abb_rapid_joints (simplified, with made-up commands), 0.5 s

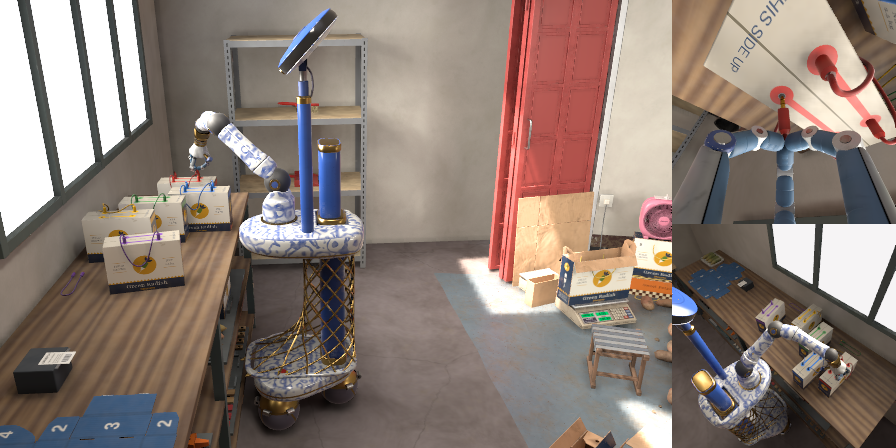R joints 11 44 -59 85 51 54 -92, 474 -444 228, 27 -28 -92, 95 25 20, 1, tips 0 -9 133, 8 6 134, -6 4 134. Torso joints 572. Base. Camera -34 2440 1039, -6 -93 -36, -100 7 -1
MoveAbsJ [10.5,43.5,-59.4,84.6,51.0,54.2,-92.4], v10, fine, tool0;
g_MoveTo 0.8;
Set_thumb [0.0,-8.6,133.3];
Set_index [7.6,5.6,133.7];
Set_middle [-5.5,4.5,134.0];
Set_torso [571.5];
Set_base [0.0,0.0,0.0];

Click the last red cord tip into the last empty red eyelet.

MoveAbsJ [8.9,41.4,-59.9,88.4,50.4,52.6,-93.7], v40, fine, tool0;
g_MoveTo 0.4;
Set_thumb [0.0,-4.2,130.6];
Set_index [2.7,1.5,129.7];
Set_middle [-1.0,0.7,129.7];
